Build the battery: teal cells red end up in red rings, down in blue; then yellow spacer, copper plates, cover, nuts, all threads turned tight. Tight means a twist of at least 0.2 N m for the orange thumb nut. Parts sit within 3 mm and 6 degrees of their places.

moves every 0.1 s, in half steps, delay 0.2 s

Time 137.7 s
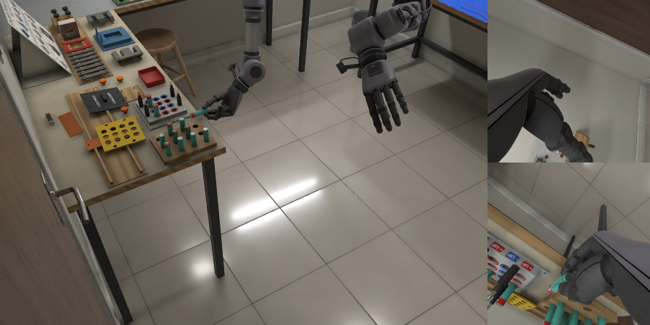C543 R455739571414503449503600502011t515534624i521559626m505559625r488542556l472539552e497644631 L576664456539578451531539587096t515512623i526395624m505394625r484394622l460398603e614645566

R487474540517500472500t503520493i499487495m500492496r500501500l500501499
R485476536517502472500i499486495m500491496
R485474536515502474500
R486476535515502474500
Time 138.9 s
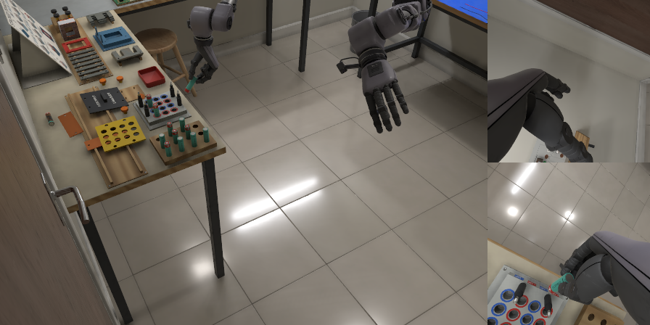C543 R444716591449582473576557530010t515534624i521559626m505558625r488543556l472541550e479631659 L576664456539578451531539587096t515512623i526395624m505394625r484394622l460398603e614645566

R439460478516514458500
R431474467515512469500
R429488458512510479500
R432498456510510483500
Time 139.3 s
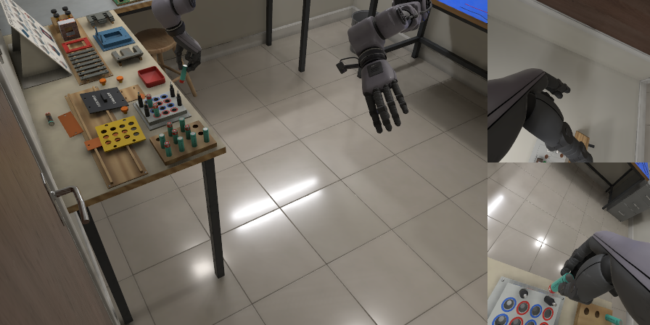C543 R436706589475596485592528528010t515534624i521559626m505558625r488543556l472541550e445623658 L575664456539578451531539587096t515512623i526395624m505394625r484394622l460398603e614645566

R431500454509508486500
R431500454509508486500
R435500453508508484500
R442510458506506488500
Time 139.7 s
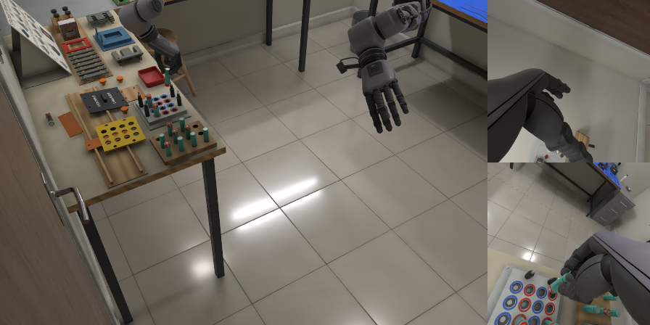C543 R420705579490599495597511523010t515533624i521559626m505558625r488543556l472541550e428624639 L575664456539578451531539587096t515512623i526395624m505394625r484394622l460398603e614645566

R453528467506504491500
R472542479504504495500
R487546490502502499500
R496544501
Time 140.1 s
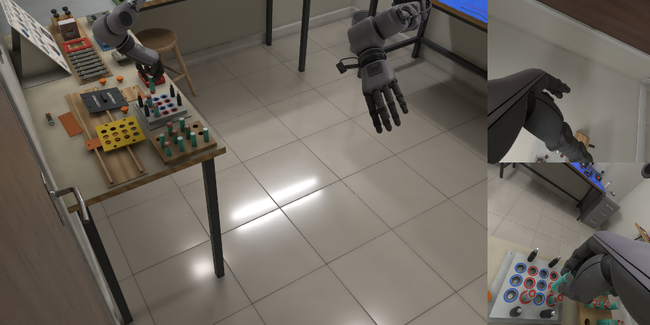C543 R410708572499600499598501519010t515533624i521559626m505558625r488543556l472541550e428630625 L575664456539578451531539587096t515512623i526395624m505394625r484394622l460398603e614645567

R500536500
R500524500
R500510500
hold
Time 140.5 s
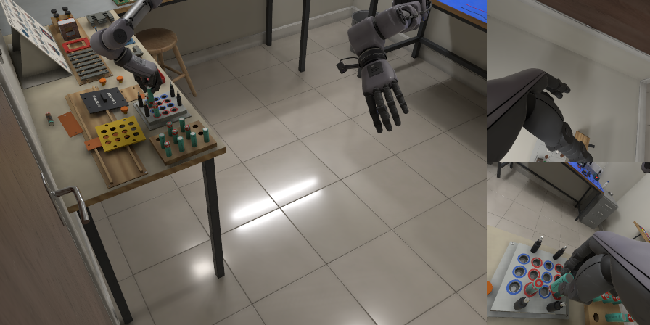C543 R408717570500600500598500518010t515533624i521559626m505558625r488543556l472541550e431635617 L576664456539578451531539587096t515512623i526395624m505394625r484394622l460398603e614645566

hold
R500500500
R500510500502500499500
R500522500504500499500
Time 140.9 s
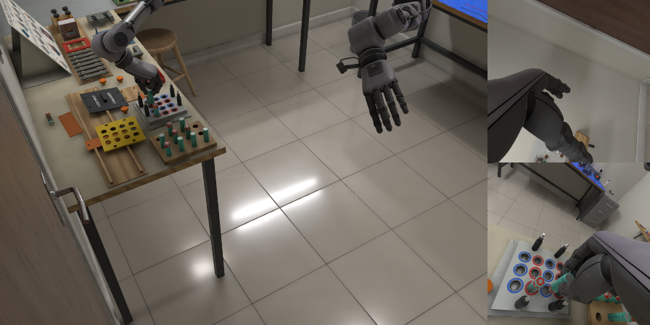C543 R408718570500600500598500518010t515533624i521559626m505558625r488543556l472541550e432635616 L576664456539578451531539587096t515512623i526395624m505394625r484394622l460398603e614645566

R503528500
R501528502503500500500
R501522502
R500516497
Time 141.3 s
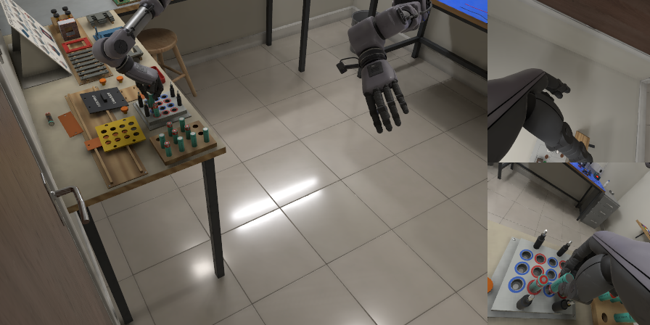C543 R408724571500600502598499518010t515533624i521559626m505558625r488543556l472541550e434637610 L576664456539578451531539587096t515512623i526395624m505394625r484394622l460398603e614645566

R500510500
hold
hold
hold
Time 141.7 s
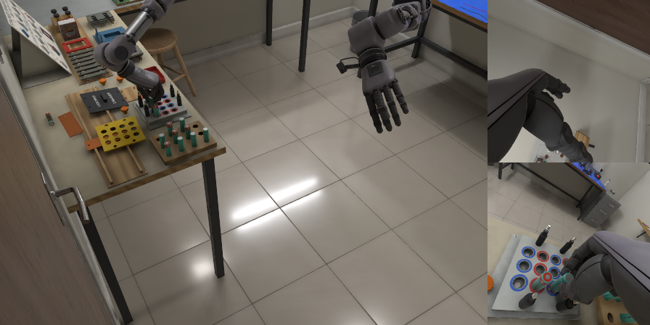C543 R408726571500600503598499518010t515533624i521559626m505558625r488543556l472541550e435638608 L576664456539578451531539587096t515512623i526395624m505394625r484394622l460398603e614645566

R500504500
R500510500
R500514500
R500514500
hold
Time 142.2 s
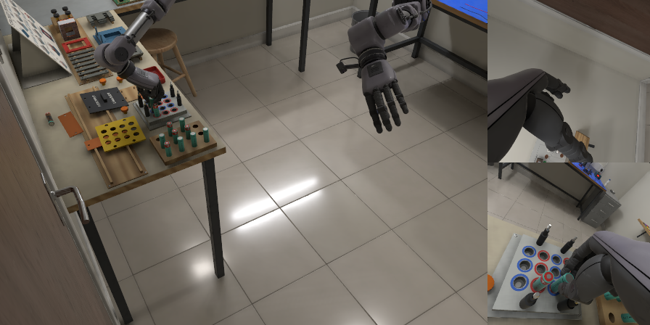C543 R408727571500600503598499518010t515533624i521559626m505558625r488543556l472541550e435638607 L576664456539578451531539587096t515512623i526395624m505394625r484394622l460398603e614645566

Rm500493497
hold
hold
Rt502511497i499493498m500496499
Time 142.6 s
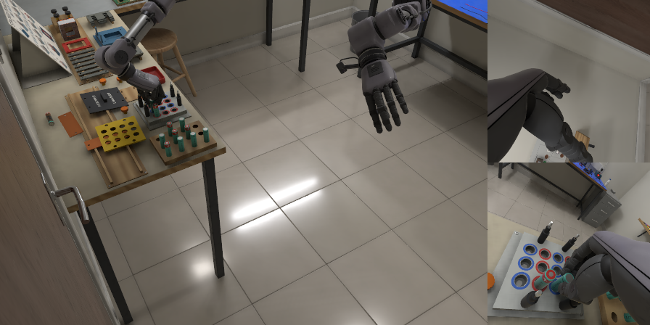C543 R408729571500600503598499518013t515532625i522559626m505559625r488543556l472541550e435638605 L575664456539578451531539587096t515512623i526395624m505394625r484394622l460398603e614645566

Rt500499500i500499500m500499500
Ri500501500m500501500
hold
R500502500t500500499i500501500m500501500
Ri500501500m500501500
Rt500496500i500505500m500505500
Rt500495500i501506499m500507500r500498505l500499504
Rt500497500i500504499m500504500r500497506
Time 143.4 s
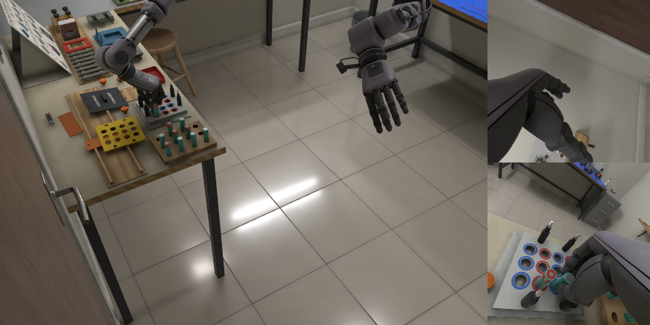C543 R408729571500600503598499518015t515531624i522561626m505560625r488543556l472541550e435638605 L576664456539578451531539587096t515512623i526395624m505394625r484394622l460398603e614645566

Rt501500500m500501500r500498507l500499504
R500494500t500502500r500499505l500499504
R500482500i500499500r500500504l500499504
R500464500t500501500l500499504
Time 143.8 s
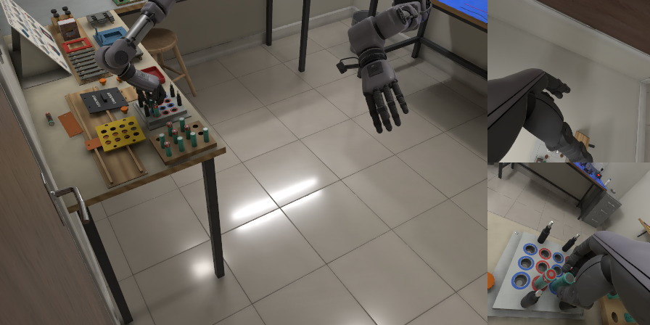C543 R408729571500600503598500518024t515527624i522566625m505566625r489540562l472539554e435638605 L576664456539578451531539587096t515512623i526395624m505394625r484394622l460398603e614645566

R500446500500504500500l500499502
R510444490500506500500r500500501l500499501
R528458474499506498500
R551476455499508498500
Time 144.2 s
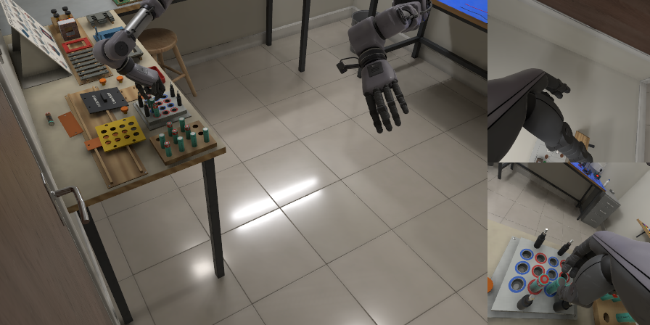C543 R408722570500600502599500517022t515529624i522565625m505565625r489540565l473538559e434637612 L576664456539578451531539587096t515512623i526395624m505394625r484394622l460398603e614645566

R568492437497508500500
R578500430497508500500
R581500425499510498500
R573502431500510500500
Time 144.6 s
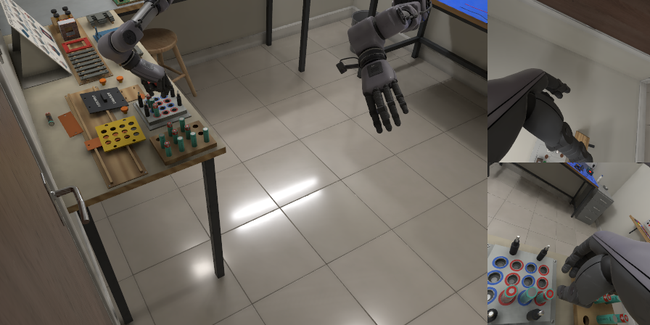C543 R418715561500600501599500512022t515529624i522565625m505565625r489540566l473538559e437639615 L575664456539578451531539587096t515512623i526395624m505394625r484394622l460398603e614645566

R566510438498508501500
R548518457497506500500
R525524479
R507520492500502500500
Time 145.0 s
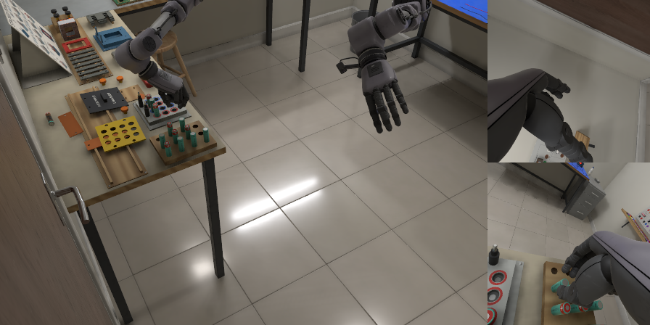C543 R434716546500600501600500505022t515529624i522565625m505565625r489540566l473538559e449645606 L576664456539578451531539587096t515512623i526395624m505394625r484394622l460398603e614645566

hold
R500502500
hold
hold
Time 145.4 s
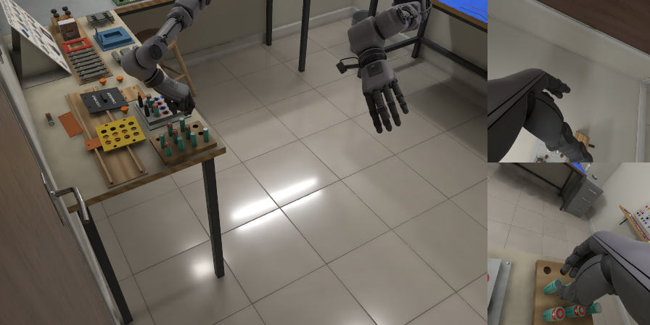C543 R438720543500600500600500503022t515529624i522565625m505565625r489540566l473538559e453646602 L576664456539578451531539587096t515512623i526395624m505394625r484394622l460398603e614645566

R501512502t500497500i500503500m500503500
R501524502
R501530502
R500532500
R500530500
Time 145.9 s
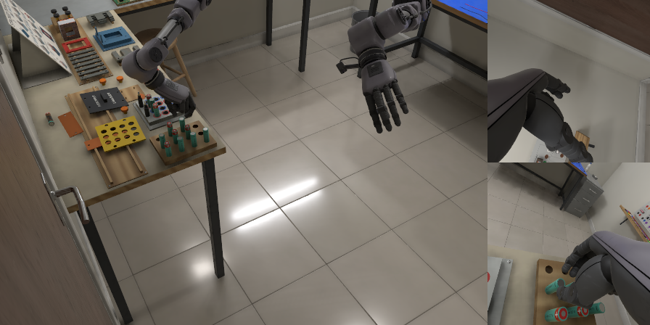C543 R438723543500600500600500503026t515527624i522567625m505567625r489540566l473538559e453646601 L576664456539578451531539587096t515512623i526395624m505394625r484394622l460398603e614645566

R500524500
R500512500
hold
hold
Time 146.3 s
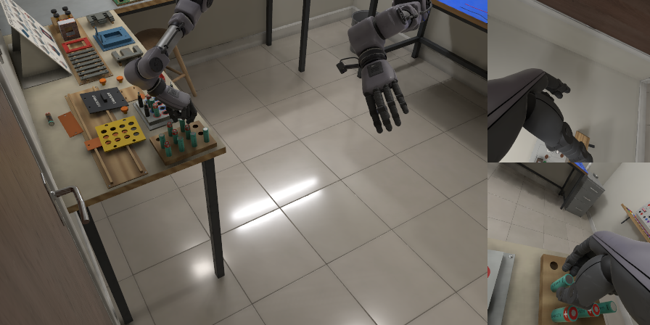C543 R438729544500600500600500503027t515526624i522568625m505568625r489540566l473538559e454646598 L576664456539578451531539587096t515512623i526395624m505394625r484394622l460398603e614645566

Rt500502500i500498500m500498500
Rt500505500i500495500m500495500
Rt500505500
Rt500505500i499495500m500495500
Rt500504500i499495500m500495500
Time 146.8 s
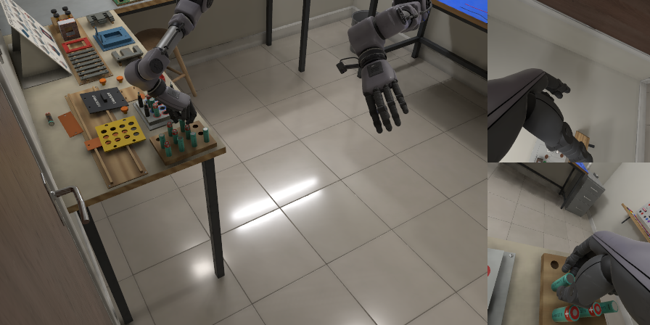C543 R438730544500600500600500503020t515530624i522564625m505564625r489540566l473538559e454646598 L576664456539578451531539587096t515512623i526395624m505394625r484394622l460398603e614645566

Rt500504500i499494500m500495500
Rt500499500i499494500m500499500
Rt500504499i500498499m500498499
Rt501512497i500496498m500495498r500500498l500500499
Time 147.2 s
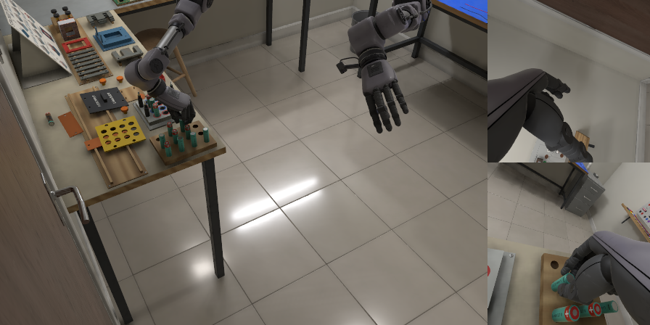C543 R438730544500600500600500503014t515531625i521559626m505560626r489540566l473538559e454646598 L576664456539578451531539587096t515512623i526395624m505394625r484394622l460398603e614645566

Rt502517495i500495497m500494497r500500497l500500497
R500498500t502515495
R500488500i499492498m500492497r500500497
R500476500r500500497l500500498
